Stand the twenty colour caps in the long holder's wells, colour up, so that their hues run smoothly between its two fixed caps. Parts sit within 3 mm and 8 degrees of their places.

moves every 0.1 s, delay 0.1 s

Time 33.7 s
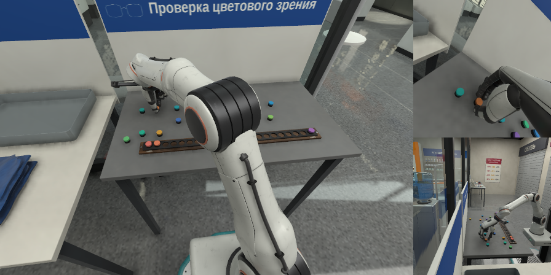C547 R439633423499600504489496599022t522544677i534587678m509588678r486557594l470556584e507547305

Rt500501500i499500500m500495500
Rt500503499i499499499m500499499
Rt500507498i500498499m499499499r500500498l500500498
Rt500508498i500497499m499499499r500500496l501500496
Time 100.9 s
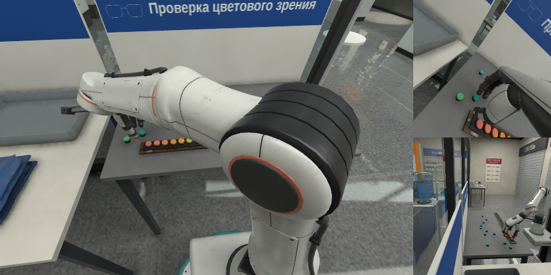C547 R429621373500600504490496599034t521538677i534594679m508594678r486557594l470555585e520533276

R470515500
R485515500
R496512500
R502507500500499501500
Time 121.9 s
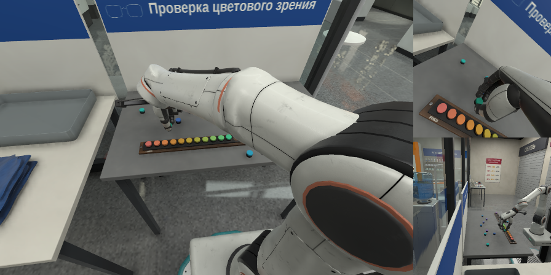C547 R465620379499600505488495599015t521548676i534584678m508584678r486560579l469559572e534530266

R557499495
R556499495
R555499495
R557500495
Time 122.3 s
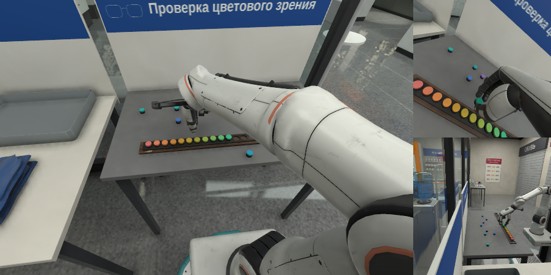C547 R489620378499600505488495599015t521548676i534584678m508584678r486560579l469559572e541531253

R556500496
R556500496
R554501496
R552503496
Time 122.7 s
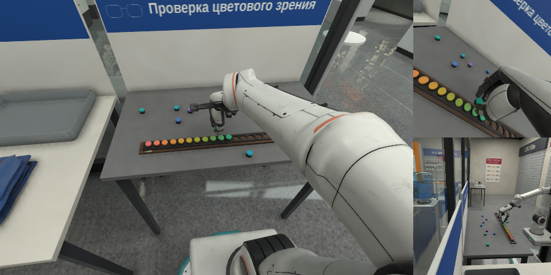C547 R514620376499600505488495599015t521548676i534584678m508584678r486560579l469559572e540533243

R543508496
R532513497
R518515499499500499500
R507513500
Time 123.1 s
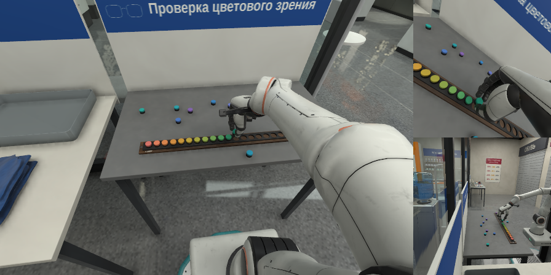C547 R530624375499600505488495599015t521548676i534584678m508584678r486560579l469559572e535533240

R501507500
R500502499
hold
hold
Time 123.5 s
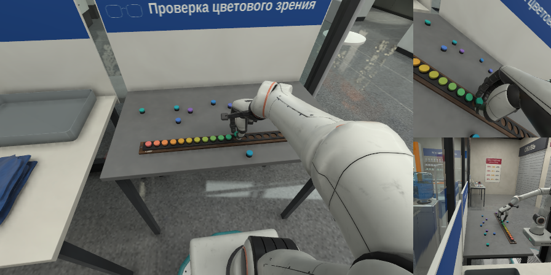C547 R531627375499600504488496599015t521548676i534584678m508584678r486560579l469559572e535533242

hold
hold
R500500501
R499501501
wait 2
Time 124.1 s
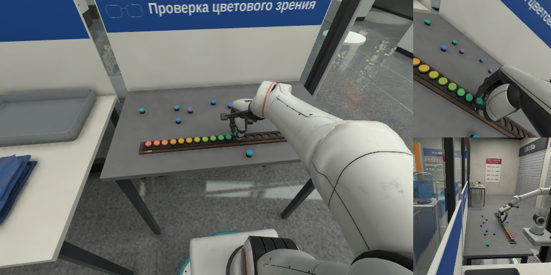C547 R531627375500600504488496599015t521548676i534584678m508584678r486560579l469559572e535533242

hold
R501503499
R501507499
R500508500
R500506500
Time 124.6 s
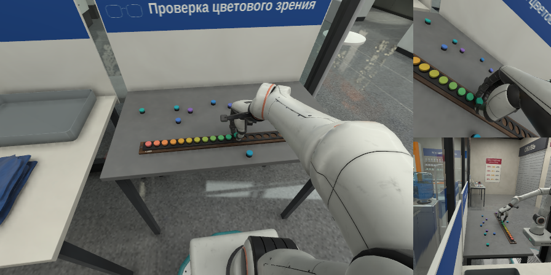C547 R531629375500600504488496599015t521548676i534584678m508584678r486560579l469559572e535533242

hold
hold
hold
R500500500t500505499i499497499m500498499
R500500500500501500500t500499500i500499500m500499500
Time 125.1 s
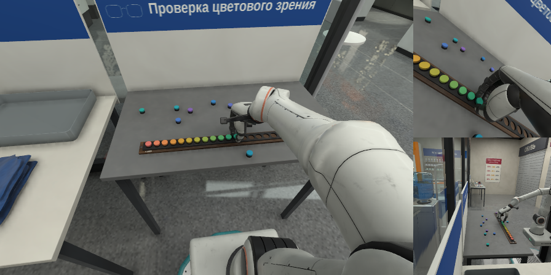C547 R531631375500600504488496599015t521548676i534584678m508584678r486560579l469559572e535532243

R500500500500502500500i500501500m500501500
Rt500499500i500502500m500502500
R500500500500501500500t500499500i500503500m500503500
R500498500500501500500t500497500i500503500m500503500
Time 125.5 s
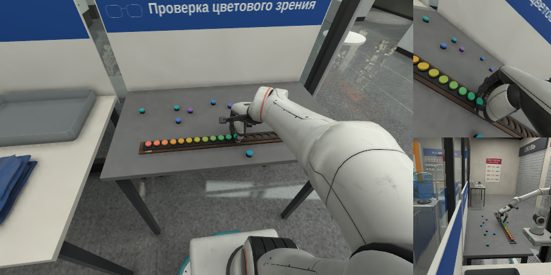C547 R531631375500600504490496599018t521546677i534586678m508585678r486560579l469559572e535532243

R500491500t500492500i500507500m500508500r500500504l501498503
R498483501t501494500r500498505l501496505
R485478506r500497510l501497508
R470478513l500499504
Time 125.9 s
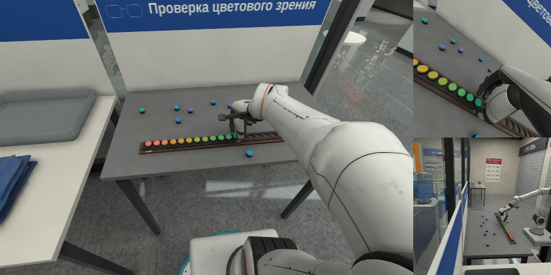C547 R530627375500600504491496600032t521539677i534592678m508592678r486560583l469557575e535533241

R458484518r500500505l501500503
R453492520r500500503l501500502
R451498521r500500503
R452500520501499501500r500500503l500500503
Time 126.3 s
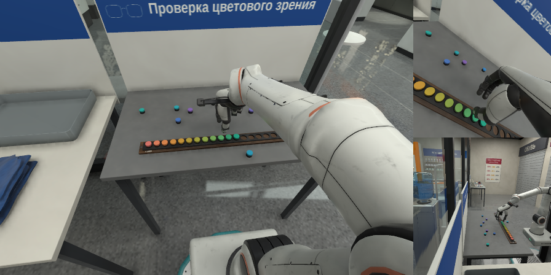C547 R514620382500600504491496600034t521539677i534594678m508594678r486558591l470556581e538531248

R451500520r500500502
R452499520l500500502
R452500520
R451500520
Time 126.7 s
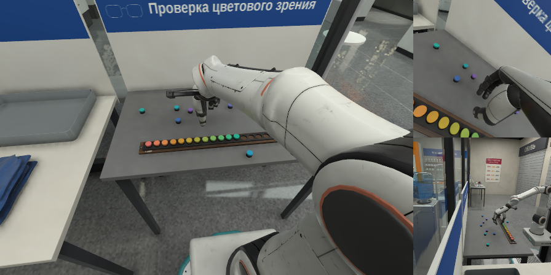C547 R493620391501600504491496599034t521539677i534594678m508594678r486557594l470556584e536530262

R451500520501499501500
R453499520
R452499520
R451499521
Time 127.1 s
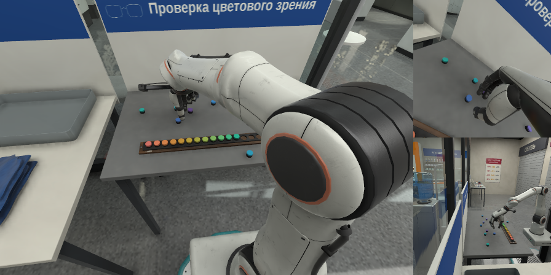C547 R471620399501600504490496599034t521539677i534594678m508594678r486557594l470556584e528532277

R452500520
R453500520
R452499520501499501500
R452499520
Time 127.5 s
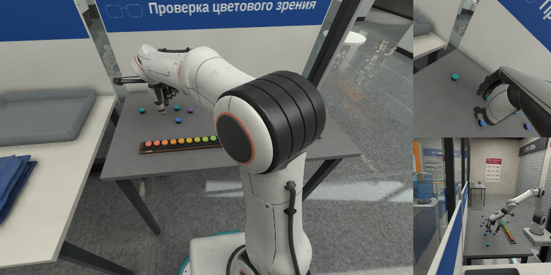C547 R450620408501600504490496599034t521539677i534594678m508594678r486557594l470556584e517537291

R455502519
R456506519
R466511515
R477515510
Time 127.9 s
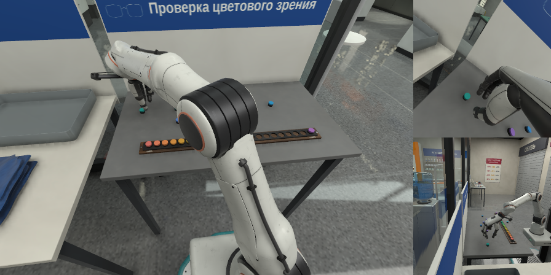C547 R429622417501600503489497599034t521539677i534594678m508594678r486557594l470556584e503547303

R489514505501499502500
R497511501
R502505499
hold
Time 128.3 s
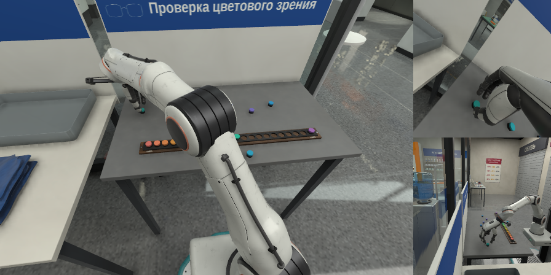C547 R422628420500600504488496599034t521539677i534594678m508594678r486557594l470556584e498552307

hold
hold
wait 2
R502498499
hold
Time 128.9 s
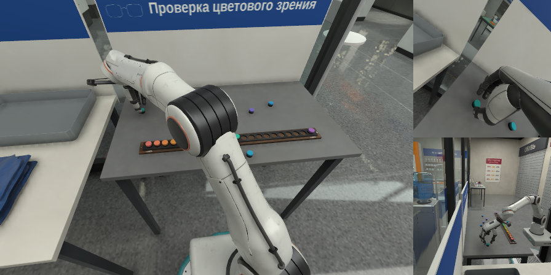C547 R422629420499600504489496599034t521539677i534594678m508594678r486557594l470556584e499552307

hold
hold
R501505499t500505500i500495500m501495500
R501511499
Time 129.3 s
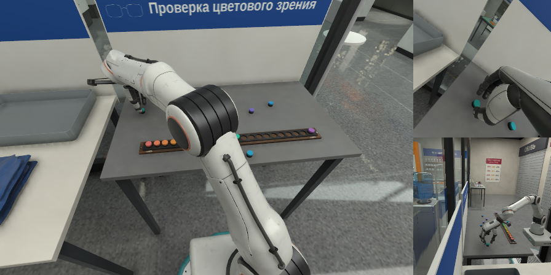C547 R422629420499600504489496599033t521539677i534594678m508593678r486557594l470556584e499551307

R501511499t500505500i500495500m500495500
R501505499t500505500i500495500m500495500
R502501499t500504500i500495500m500495500
Rt500505500i500495500m500495500
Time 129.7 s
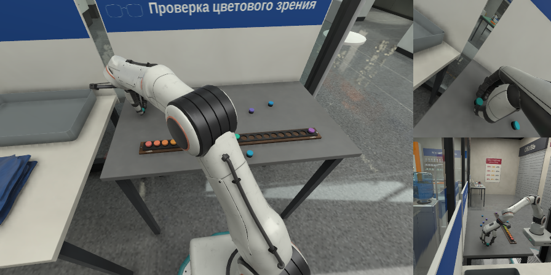C547 R423633420499600504488496599019t522546677i534586678m509586678r486557594l470556584e499552307

Rt500501500i500499500m500499500
Rt500504498i499498499m500499499r500500499
Rt500508497i499497498m500497498r500500496l501501497
Rt501511497i499495498m499496498l501501496
Rt501510498r500500496
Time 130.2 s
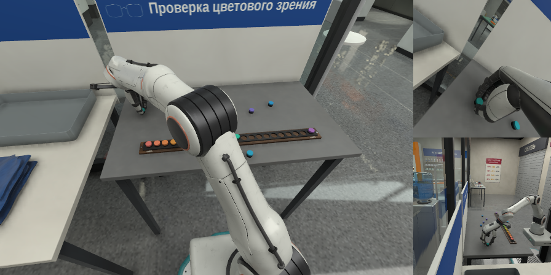C547 R423633420499600504489496599016t522547676i533585678m509585678r486557592l470556583e499552307

Rr500500496l501501497
Rr500500496l501501497
Rt500508498r500501496l500501497
R501497499r499501496l500500497
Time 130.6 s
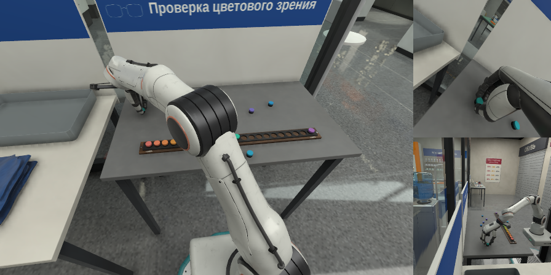C547 R423633420499600504489496599015t522548676i534585678m508584678r486557587l470557579e499552307

R501490499r499501496l500501497
R503480498
R517473493r500501497l500501497
R533471487
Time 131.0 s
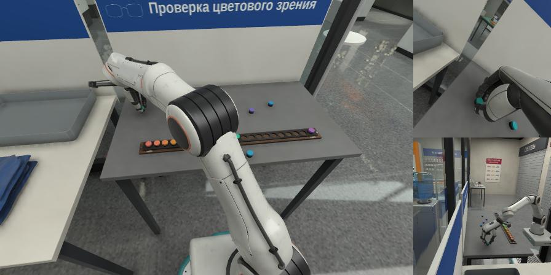C547 R423629419499600504489496599015t521548676i534585678m508584678r486558583l469558575e499551306

R545478483500500500500r500502498l500501498
R550487481
R552496479
R554498479r499501499
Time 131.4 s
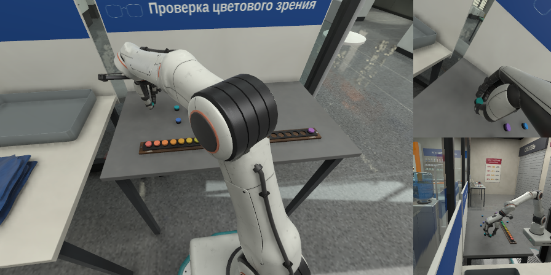C547 R440620413499600505488495599015t521548676i534585678m508584678r486560580l469560572e511540296

R554499479
R553499479
R552500479
R553499479
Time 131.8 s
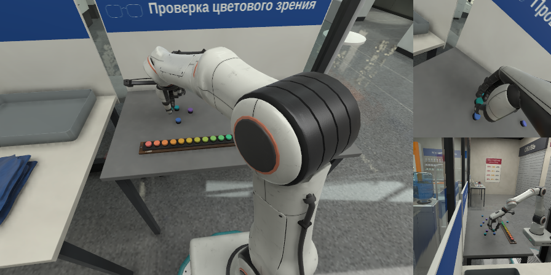C547 R463620404499600505488495599015t521548676i534585678m508584678r485561579l469560572e525533282

R552499479
R553499479
R552499480
R553499480
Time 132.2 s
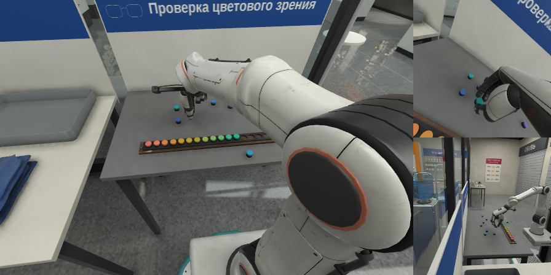C547 R485620396499600505488495599015t521548676i534585678m508584678r485561579l469560572e534530268

R553500480
R553500480
R553499480
R552499480
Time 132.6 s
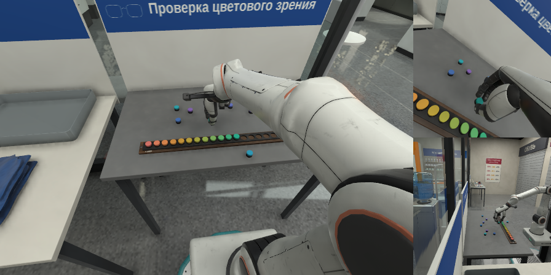C547 R508620387499600506488494599015t521548676i534585678m508584678r485561579l469560572e538531253

R552501480
R550503481
R543508484
R532512488
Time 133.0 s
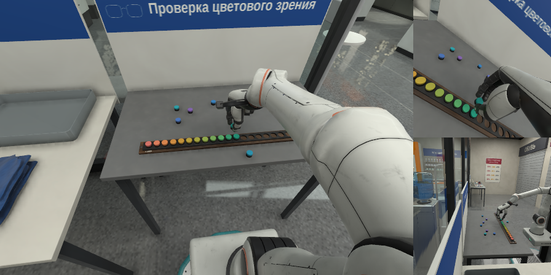C547 R530620379499600506488494599015t521548676i534585678m508584678r485561579l469560572e535532243

R519515493
R507513498
R501508500
hold
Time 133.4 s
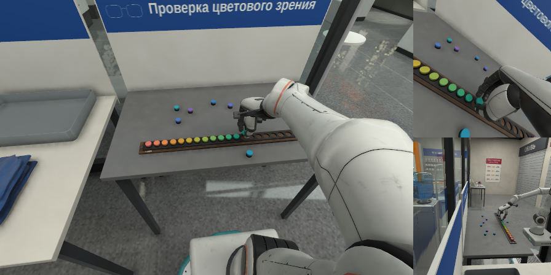C547 R539626375499600505488495599015t521548676i534585678m508584678r485561579l469560572e533533243

hold
hold
hold
R500500500
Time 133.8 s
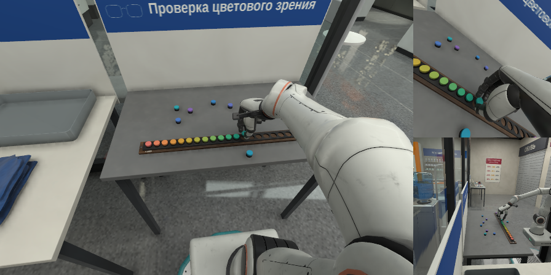C547 R539627375500600505489495599015t521548676i534585678m508584678r485561579l469560572e533533243

hold
R500501500
hold
R500500500
hold
R500502500
R500506500
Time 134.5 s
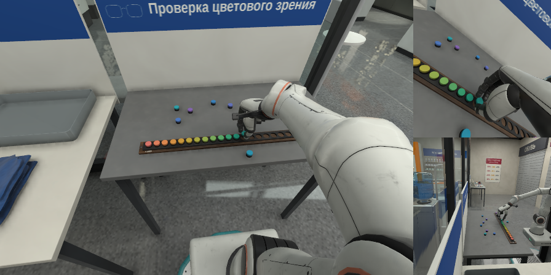C547 R539627375500600505489495599015t521548676i534585678m508584678r485561579l469560572e533532243

R500508499
R500507499
R500504500
hold
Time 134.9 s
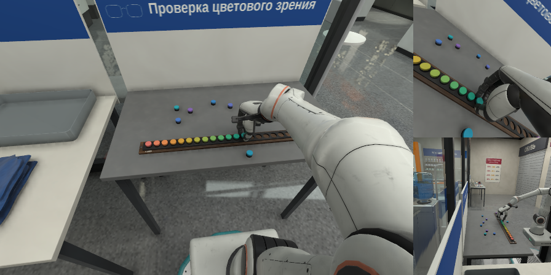C547 R538630375500600505489495599015t521548676i534585678m508584678r485561579l469560572e533532244

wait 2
Rt501504499i499497499m500498499
R501500500500499500500t499500500i500499500m500499500
R501500500500498500500t500499500i500501500m500501500
Rt500499500i500502500m500502500
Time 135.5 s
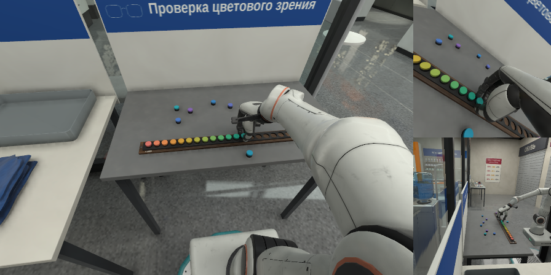C547 R538630375500600505488495599016t521547677i534585678m508584678r485561579l469560572e533532244

R500499500500499500500t500498500i500503500m500503500
R500498500500499500500t500497500i500503500m500503500
R500492500t500493500i500507500m500507500r500500504l501497503
R498484501r500498505l500498504
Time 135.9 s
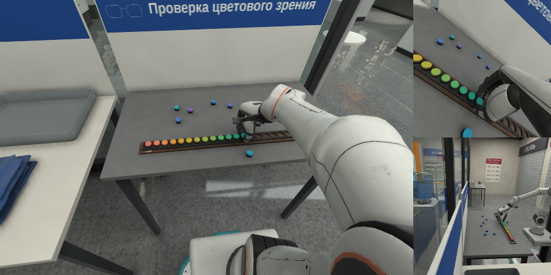C547 R539630375500600504486496599022t521545677i534588678m508587678r485561579l469560572e533532245

R487478508r500497510l501497508
R475478517l501499505
R465485524m501501500r500500505
R460492527r500500503l501500502
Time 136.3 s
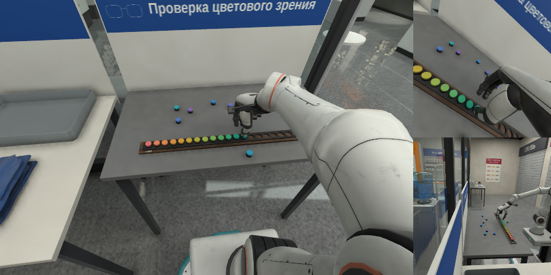C547 R533622379500600505486495599033t521539677i534594678m508593678r485557589l469556580e534532245

R457497528r500500503l500500502
R457499528501501501500l500500502
R457500528r500500502l500500502
R457500529l501500502
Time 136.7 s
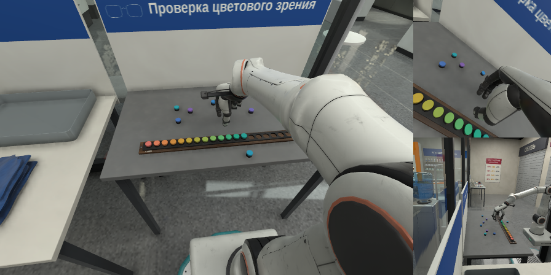C547 R515620391500600504487496599034t521539677i534594678m509594678r486557593l469556582e537530257

R457500529
R457499528501500501500l501499501
R457499528
R458499528
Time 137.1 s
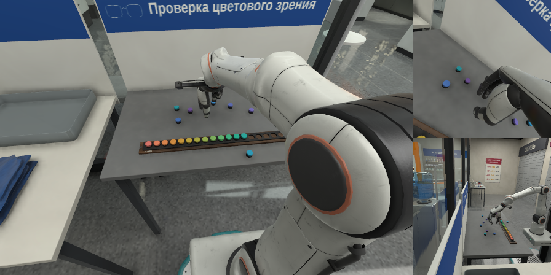C547 R496620403500600503487497599034t521539677i534594678m509594678r486557594l470556584e533531273

R458500528
R458500528
R460503527501501501500
R463507525
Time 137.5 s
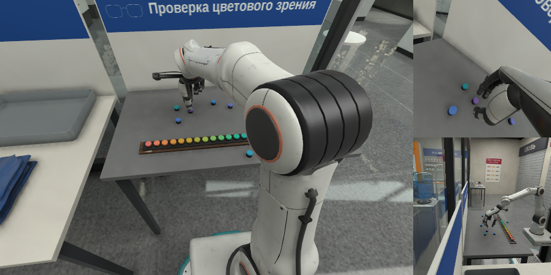C547 R477620416500600503487497599034t521539677i534594678m509594678r486557594l470555584e526534288

R471512519
R480516514
R491514507
R498511501
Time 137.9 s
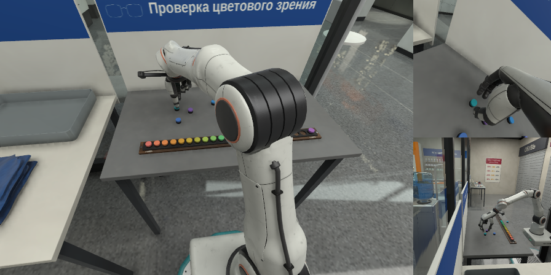C547 R464625425500600503488497599034t521539677i534594678m509594678r486557594l470555584e518540300

R502505498
hold
hold
R501499500
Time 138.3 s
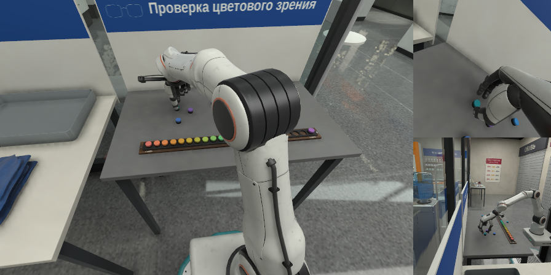C547 R463629425500600504488496599034t521539677i534594678m509594678r486557594l470555584e518541300

R501500500t501503500i500498500m500497500
R501506499t501505500i500495500m500495500
R501511499t500505500
R501511499t500505500i500495500m500495500
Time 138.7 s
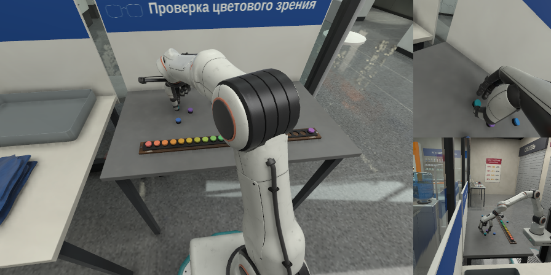C547 R463631425499600504488496599027t521542677i534591678m509590678r486557594l470555584e517541301

R501506499t500504500i500495500m500495500
Rt500504500i500495500m500495500
Rt500504500i500495500m500495500
Rt500499500i500495500m500501500
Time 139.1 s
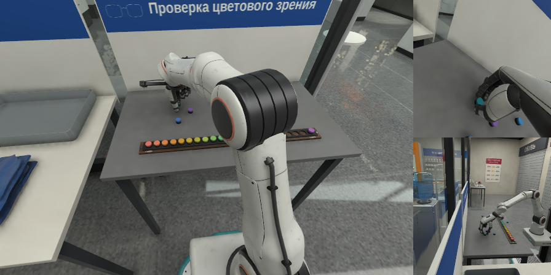C547 R463633425499600504488496599018t522546677i534585678m509586678r486557594l470555584e517541301

Rt500502499i500499499m500499499
Rt500506498i499499499m499497498r500500499l500500499
Rt501510498i499498499m499495499r500500496l501501496
hold
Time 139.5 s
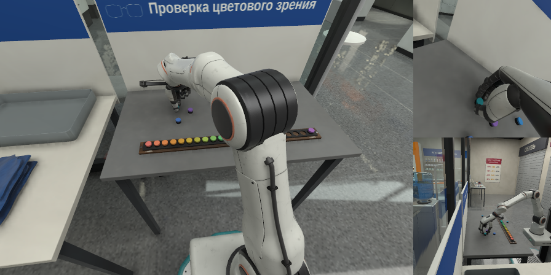C547 R463633425499600504488496599016t522547677i534584678m509585678r486557593l470555584e517541301

Rm500496499r500500496l501501496
Rt500507498r500500496l501501497
Rr500501496l501501497
Rr500501496l500501497
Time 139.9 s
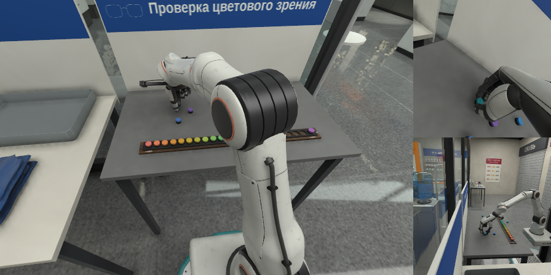C547 R463633425499600504488496599015t522548677i534584678m509585678r486557588l470557578e517541301

hold
Rr500501496l500501497
R502499499
Rr500501497l500501497
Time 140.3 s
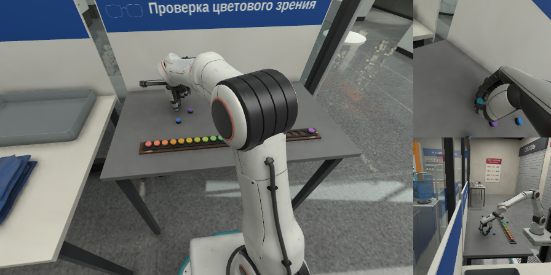C547 R463633425499600504488496599015t522548677i534584678m509585678r486558583l470558575e517541301

Rr499502498
hold
hold
R501490499
R503481498
